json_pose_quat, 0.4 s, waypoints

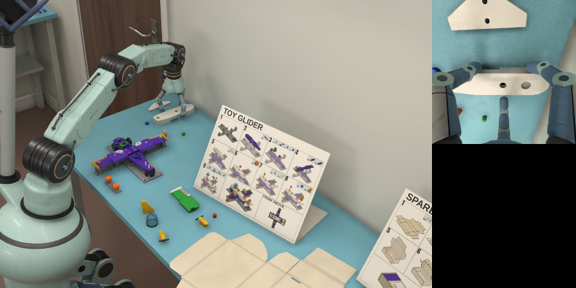R 596 248 27, -1 0 -100, 85 -53 0, 84, tips 0 -50 147, 43 25 146, -43 25 146. Base. Camera -538 -1478 1300, 50 65 -57, 79 -61 0
{"arm": {"position": [0.596, 0.248, 0.027], "rotation": [0.000, -0.874, -0.487, 0.003], "gripper": 0.084, "thumb": [0.000, -0.050, 0.147], "index": [0.043, 0.025, 0.146], "middle": [-0.043, 0.025, 0.146]}, "base": [0.000, 0.000, 0.000]}

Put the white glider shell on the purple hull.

{"arm": {"position": [0.596, 0.248, 0.026], "rotation": [0.000, -0.874, -0.486, 0.003], "gripper": 0.063, "thumb": [0.000, -0.038, 0.147], "index": [0.032, 0.019, 0.146], "middle": [-0.032, 0.019, 0.146]}}
